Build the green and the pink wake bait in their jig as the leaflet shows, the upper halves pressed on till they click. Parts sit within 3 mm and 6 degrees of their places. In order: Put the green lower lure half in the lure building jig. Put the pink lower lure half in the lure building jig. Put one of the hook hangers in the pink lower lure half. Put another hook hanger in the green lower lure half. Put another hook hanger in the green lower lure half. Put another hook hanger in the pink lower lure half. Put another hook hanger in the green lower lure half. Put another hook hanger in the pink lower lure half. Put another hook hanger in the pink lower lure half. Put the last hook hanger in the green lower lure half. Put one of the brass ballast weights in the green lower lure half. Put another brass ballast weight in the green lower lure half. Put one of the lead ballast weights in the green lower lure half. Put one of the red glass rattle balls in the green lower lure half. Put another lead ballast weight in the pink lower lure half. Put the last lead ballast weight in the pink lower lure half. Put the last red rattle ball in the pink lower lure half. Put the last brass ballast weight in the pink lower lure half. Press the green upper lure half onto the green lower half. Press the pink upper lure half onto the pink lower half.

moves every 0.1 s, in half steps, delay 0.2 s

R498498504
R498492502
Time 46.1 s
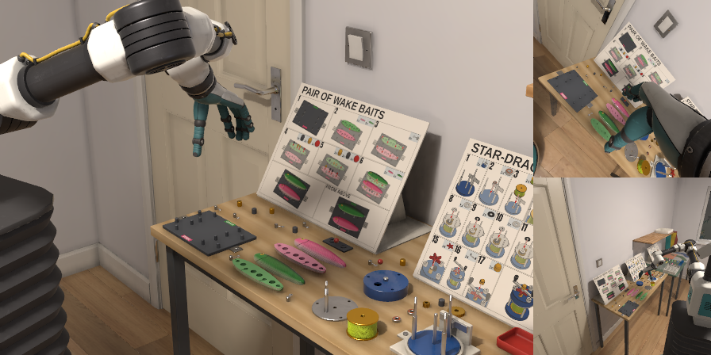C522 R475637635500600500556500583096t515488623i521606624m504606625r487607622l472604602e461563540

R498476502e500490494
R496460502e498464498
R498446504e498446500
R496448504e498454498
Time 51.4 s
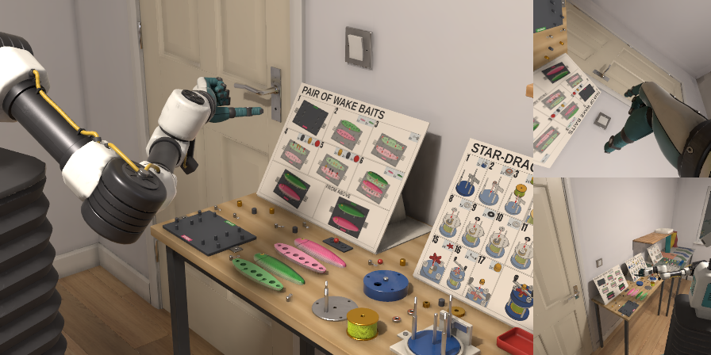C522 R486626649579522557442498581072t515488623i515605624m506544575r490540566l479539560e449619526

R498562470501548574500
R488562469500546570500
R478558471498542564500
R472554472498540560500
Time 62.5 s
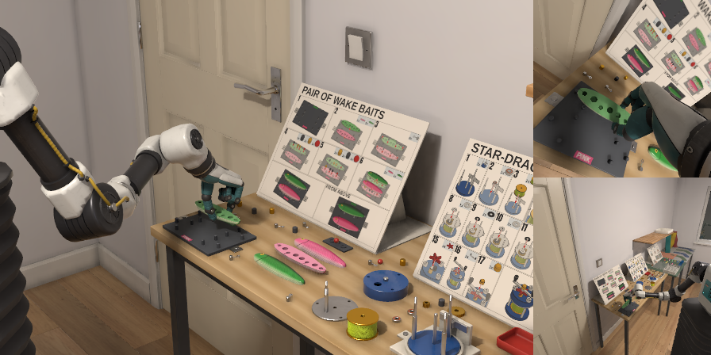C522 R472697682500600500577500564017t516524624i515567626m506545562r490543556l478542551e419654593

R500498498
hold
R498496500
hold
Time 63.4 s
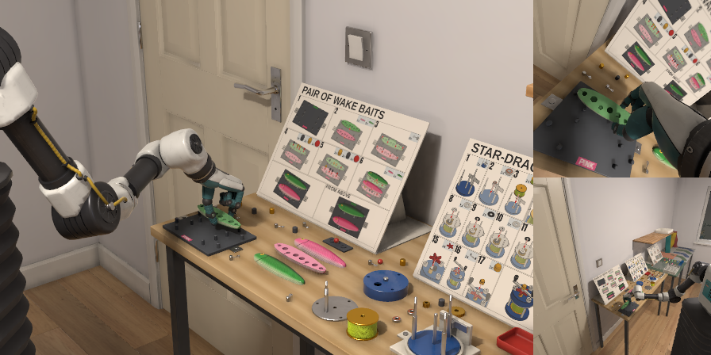C522 R473699683500600501578499562017t516524624i515567626m506545562r490543556l478542551e417654595

R498506500
R496506500
R496506500
R498508498
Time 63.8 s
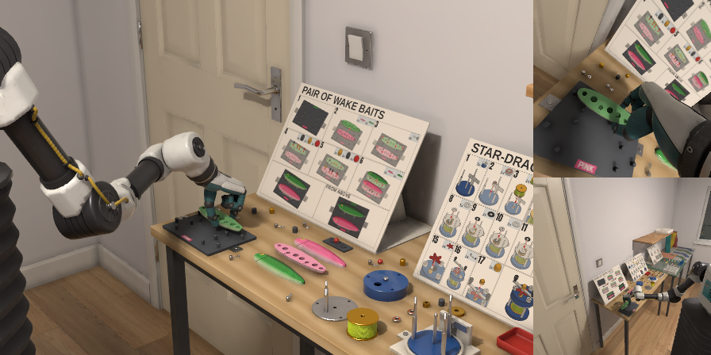C522 R474701683499600502578500562017t516524624i515567626m506545562r490543556l478542551e418654595

R498508498
R498506498
R498502500
hold
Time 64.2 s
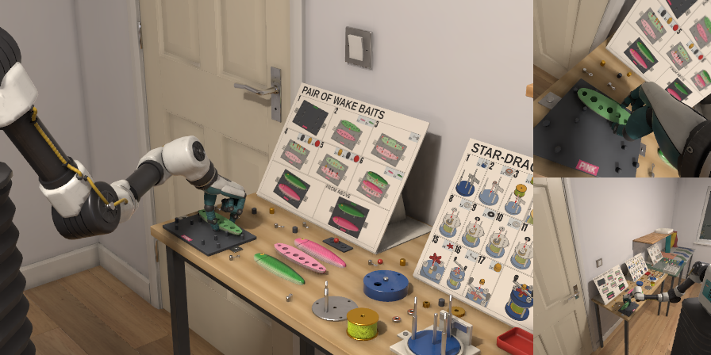C522 R473703683499600502578500562017t516524624i515567626m506545562r490543556l478542551e417654595

Rt502519496i502483495
hold
Rt502514497i502487497
Rt501505499i501495499
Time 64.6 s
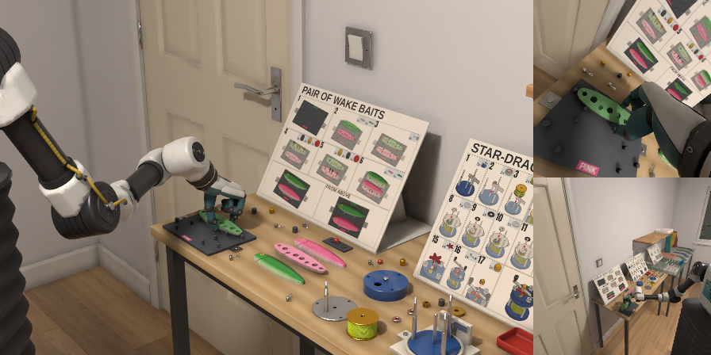C522 R473703683499600502578499562017t515523624i515566625m506545562r490543556l478542551e417654595

Rt500499500i500501500
Rt499497500i500503500
Rt499496500i500505500
Rt499493500i500510500m500499505r500498503l500500503
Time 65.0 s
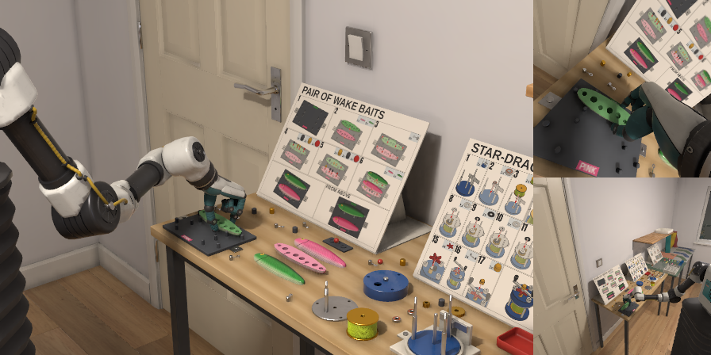C522 R474703683499600502578499563019t516522625i515567626m506545562r490543556l478542551e417654595

Rt499492500i500510500m500499506r500498506l500499503
Ri500509500m500500507r500499504l501498506
Rt500495500m500500506r500500502
Ri500499500m500500505r500500502l500500503
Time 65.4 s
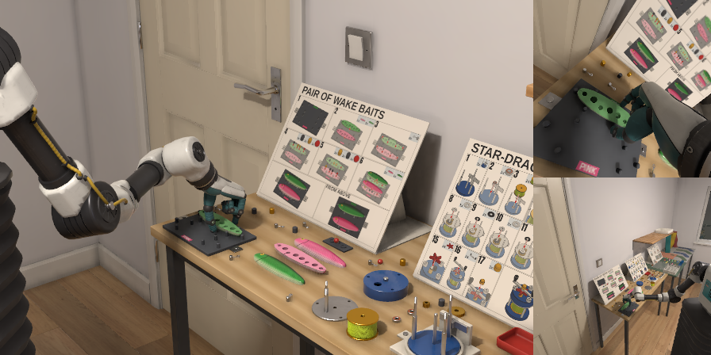C522 R474703683499600502578499562030t515516624i515578626m506544568r490541560l478541554e417654596

Ri500497500l500500502
Rt500498500i500496500m500500502r500500502
Rr500500502
Rt500499500r500500502l500500501
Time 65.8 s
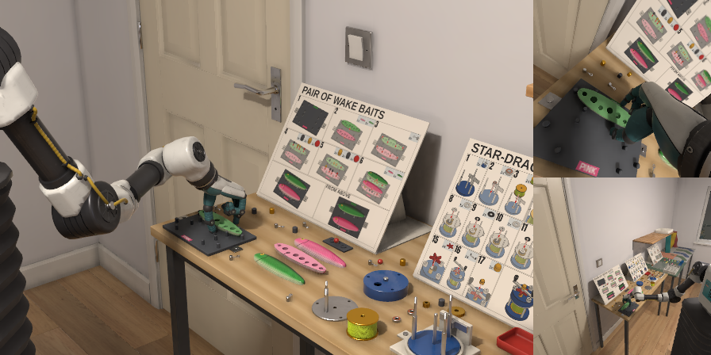C522 R474703683499600502578500562032t515514624i515578626m506544573r490541563l478540558e417654596

Rt500502500r500499503
Rt500506500i500493499m500500499r500499501
R498496498t500508500i500492499m500500497r500500499l501500498
R498486498r500500497
R502472496t500500501i500504500m500500502r500500501l500499501
R519468479t500497500m500500502l500500502
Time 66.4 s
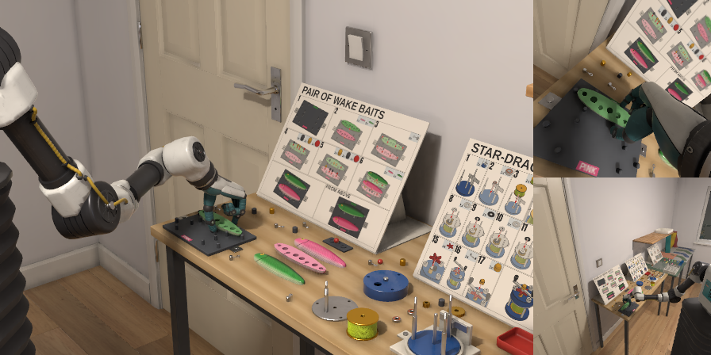C522 R473703683499600502578500562025t515517624i515572625m506544573r490540565l479540559e417654596

R541472456m500500502l500500502
R564482436
R575490427
R579496423
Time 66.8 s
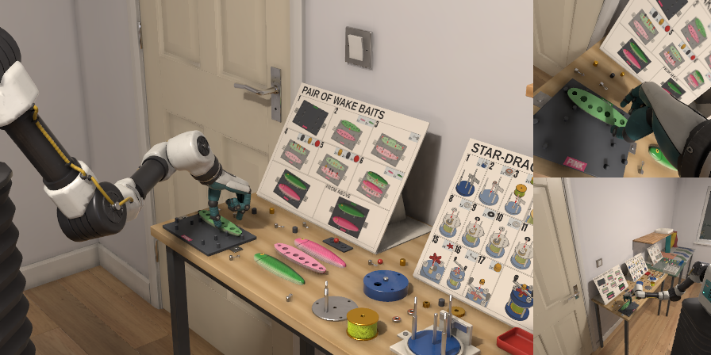C522 R478698679499600501578500562027t515518625i515576625m506544574r490540566l479539560e422653591

R581496423498502500500
R581496423
R579496423
R579496423500500498500
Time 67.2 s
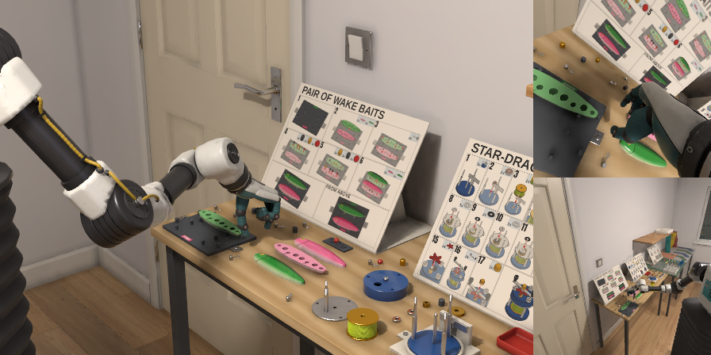C522 R495698663499600501578500562028t515517624i515576625m506544574r490540566l479539560e436647577

R575498427
R560510442498500498500
R536520462
R515516483
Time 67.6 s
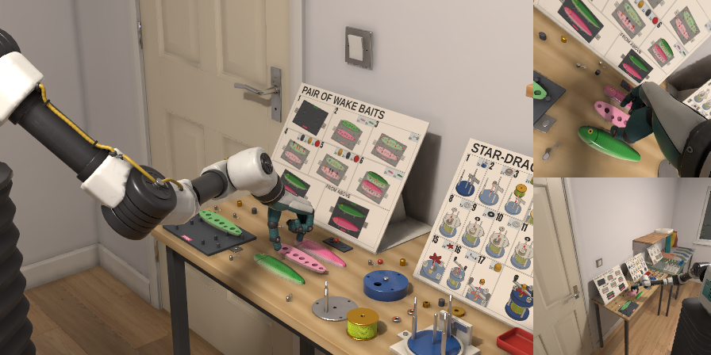C522 R512698647500600501578500562028t515517624i515576625m506544574r490540566l479539560e447636565

hold
R498498500
hold
R498498500
